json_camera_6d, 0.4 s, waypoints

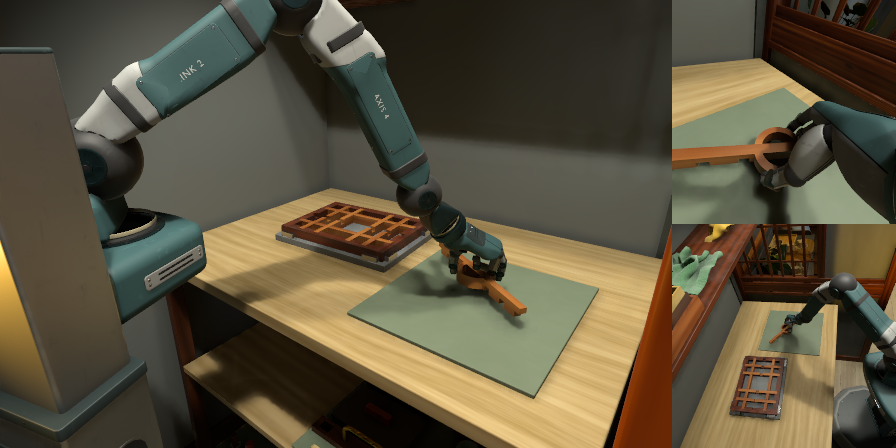R 276 95 847, 12 68 72, 95 13 -28, 45, tips 15 6 125, 15 90 126, 6 44 67. Base. Camera 452, -3 -93 -36
{"arm": {"position": [0.276, 0.095, 0.847], "rotation": [0.283, -0.719, 0.635, 0.952, 0.128, -0.279], "gripper": 0.045, "thumb": [0.015, 0.006, 0.125], "index": [0.015, 0.090, 0.126], "middle": [0.006, 0.044, 0.067]}, "base": [0.000, 0.000, 0.000]}

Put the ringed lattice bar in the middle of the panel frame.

{"arm": {"position": [0.275, 0.072, 0.839], "rotation": [0.284, -0.718, 0.636, 0.951, 0.128, -0.280], "gripper": 0.030, "thumb": [0.016, 0.023, 0.124], "index": [0.016, 0.071, 0.126], "middle": [0.006, 0.044, 0.064]}, "base": [0.000, 0.000, 0.000]}
